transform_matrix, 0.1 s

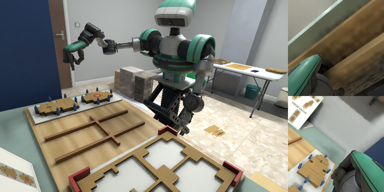R 647 -138 1065, 17 9 -98, 98 10 18, 0, tips 21 44 80, 17 48 124, 6 44 75, -10 40 67, -22 39 60. L 518 173 695, 99 -9 -14, -14 1 -99, 33, tips 15 -22 124, 21 -71 125, 4 -71 125, -13 -71 122, -28 -73 109. Base. Camera 944 633 1279, -66 -63 -41, -71 70 8
right matrix: -0.109 0.979 0.173 0.647 0.992 0.095 0.087 -0.138 0.069 0.181 -0.981 1.065; gripper: 0.000; thumb: 0.021 0.044 0.080; index: 0.017 0.048 0.124; middle: 0.006 0.044 0.075; ring: -0.010 0.040 0.067; little: -0.022 0.039 0.060
left matrix: -0.094 -0.136 0.986 0.518 -0.996 0.012 -0.094 0.173 0.001 -0.991 -0.136 0.695; gripper: 0.033; thumb: 0.015 -0.022 0.124; index: 0.021 -0.071 0.125; middle: 0.004 -0.071 0.125; ring: -0.013 -0.071 0.122; little: -0.028 -0.073 0.109
base: 0.000 0.000 0.000

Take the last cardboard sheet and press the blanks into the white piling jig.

right thumb: 0.021 0.045 0.080; index: 0.017 0.047 0.125; middle: 0.006 0.043 0.075
left matrix: -0.094 -0.136 0.986 0.519 -0.996 0.012 -0.093 0.173 0.001 -0.991 -0.136 0.690
